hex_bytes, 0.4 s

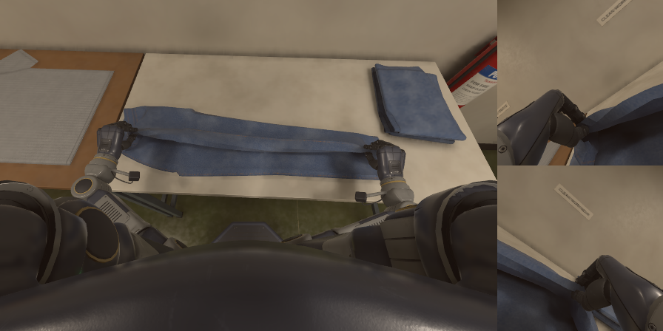R 404 552 309, 4 65 76, 3 -76 65, 0, tips 16 34 125, 21 49 125, 4 47 126, -13 47 122, -28 49 109. L -403 547 377, 4 65 76, -3 76 -65, 1, tips 15 -33 124, 22 -48 125, 5 -49 126, -12 -47 122, -28 -49 109. Base. Head 0 66. Camera 1459, 0 91 41, 100 0 0

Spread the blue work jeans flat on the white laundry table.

80474F7DD7F57FF800FFF8008008008008008008008008008008008008008008007FB8B08338217FF801FFF800800800800800800800800800800800800800800800800800800800800
